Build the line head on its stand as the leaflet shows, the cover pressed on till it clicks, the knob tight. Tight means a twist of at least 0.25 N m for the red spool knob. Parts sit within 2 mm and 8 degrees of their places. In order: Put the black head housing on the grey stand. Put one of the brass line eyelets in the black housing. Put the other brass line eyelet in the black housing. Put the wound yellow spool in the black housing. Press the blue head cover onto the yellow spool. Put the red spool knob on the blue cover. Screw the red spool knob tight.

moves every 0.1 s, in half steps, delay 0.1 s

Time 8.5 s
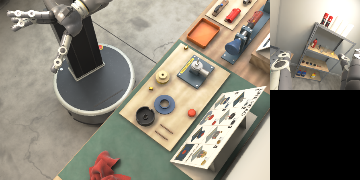C563 R408723404428512432433462564153t500407676i530624658m500590678r470624658e491732543

hold
hold
R500498500
hold
hold
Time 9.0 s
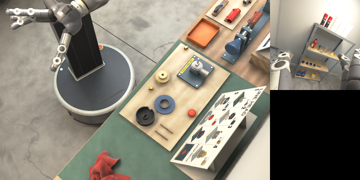C563 R408722404428512432434462564153t500407676i530624658m500590678r470624658e492729543

B505500500
B514500500
B521500500
B519500500
hold
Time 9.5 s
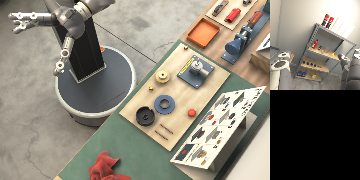C563 R412722398428512432433462564153t500407676i530624658m500590678r470624658e495729538

hold
hold
hold
hold
hold
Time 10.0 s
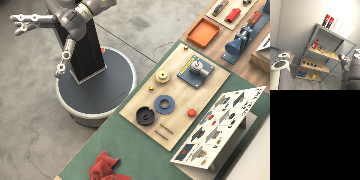C563 R413722397428512432434462564153t500407676i530624658m500590678r470624658e496729536

hold
hold
hold
hold
R497504496502500502500
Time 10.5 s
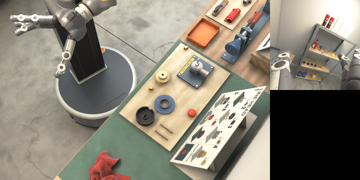C563 R413722398428512432434462564153t500407676i530624658m500590678r470624658e496729536

R494514489505498503500
R488526480509498505500e493484485
R483540472513498506500e490474477
R482550465517494507500e487472470
R483564458519490507500e484468466
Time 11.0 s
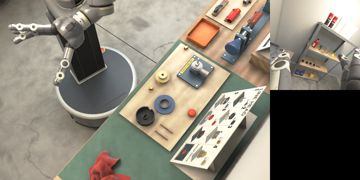C563 R410729392428514432434454559153t500407676i530624658m500590678r470624658e495726533

R486578456523488506500e479462461
R490590453527484505500e472458458
R498602454529480503500e466454457
R507612458531476501500e460448456
R520618462532472498500e456446455
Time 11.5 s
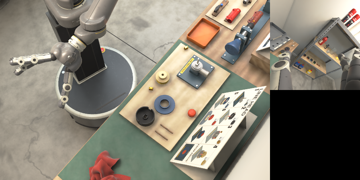C563 R408754380437528428431438536153t500407676i530624658m500590678r470624658e489717521

R535622470533468494500e448446456
R551622479533464490500e443444461
R563616491530462487500e437444464
R578608503530460485500
R588596513529460483500
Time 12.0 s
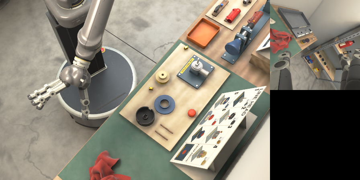C563 R421788373464553424422438494153t500407676i530624658m500590678r470624658e477704509

R595582522527460479500e426448474
R597566530525460479500e429454478
R596550536521462480500
R592536541519466480500
R584524542515468481500e437466489
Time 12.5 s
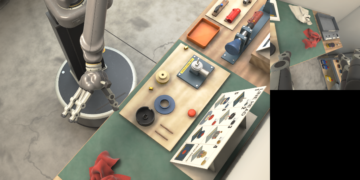C563 R448807381501573431423456453153t500407676i530624658m500590678r470624658e462694503

R572514538513472483500e455476496
R561508536512476488500
R548502530508482490500
R530500521505486491500
R516500511503492495500
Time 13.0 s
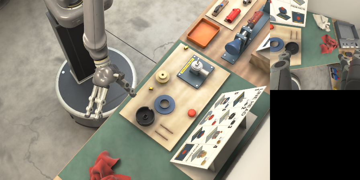C563 R466810391524577441431471434153t500407676i530624658m500590678r470624658e450688502

R507502505
hold
hold
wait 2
R502500500500498500500
R504502499502496500500
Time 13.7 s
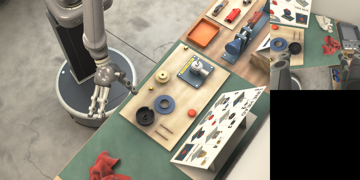C563 R467810392526578442432472432153t500407676i530624658m500590678r470624658e448687502

R508506499502496500500
R510510496502494502500e502504486
R512514498502490502500e499504482
R516516497502488502500e501506480
R518518499504488501500e502508477
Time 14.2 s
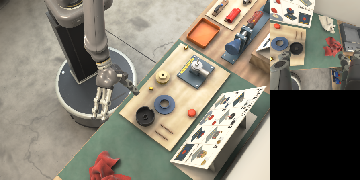C563 R470813391528579446437473428153t500407676i530624658m500590678r470624658e449688499

R520522499504486501500e501508473
R520526501506484501500e499510470
R522526500506484501500e496510468
R523528502506482501500e496512464
R523530504508482501500e493514463
